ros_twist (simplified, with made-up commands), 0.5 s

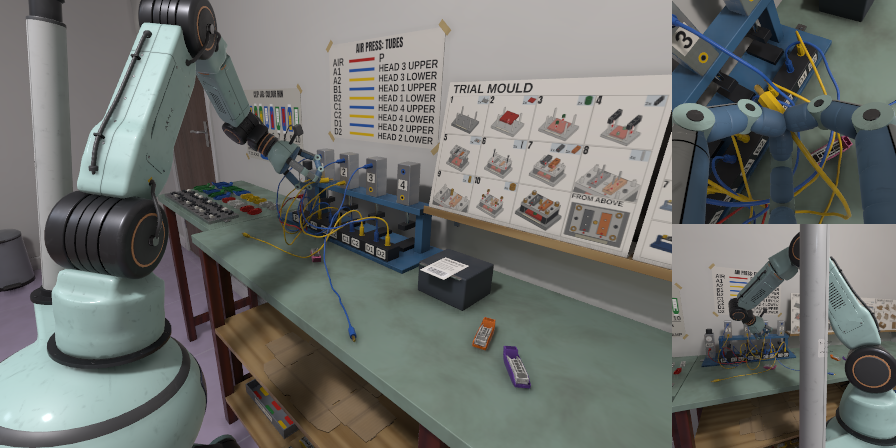R 480 176 211, 53 -62 -58, -80 -15 -58, 1, tips 0 -7 130, 8 3 133, -9 3 133. Base. Camera -111 -610 438, 60 73 -34, 77 -64 -2

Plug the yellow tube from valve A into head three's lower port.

twist: {linear: {x: 0.192, y: -0.042, z: -0.078}, angular: {x: -0.48, y: 0.12, z: 0.60}}
gripper: {position: 0.000}
thumb: {thumb_x: 0.000, thumb_y: 0.000, thumb_z: 0.000}
index: {index_x: 0.000, index_y: 0.000, index_z: 0.000}
middle: {middle_x: 0.000, middle_y: 0.000, middle_z: 0.000}
cmd_vel: {linear: {x: 0.000, y: 0.000}, angular: {z: 0.000}}
